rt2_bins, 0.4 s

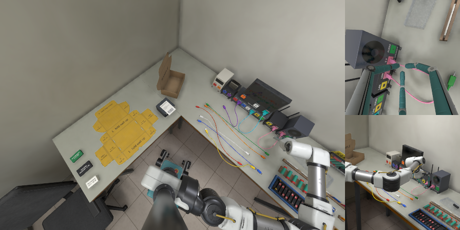R 624 -645 70, 49 -33 -81, -63 50 -59, 18, tips 0 -16 200, 13 8 199, -13 7 199. Base. Camera 162 12 929, 34 16 -93, 42 -91 -1

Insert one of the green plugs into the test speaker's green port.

0 107 137 128 127 138 71 226 128 128 128 128 128 128 128 128 128 128 128 128
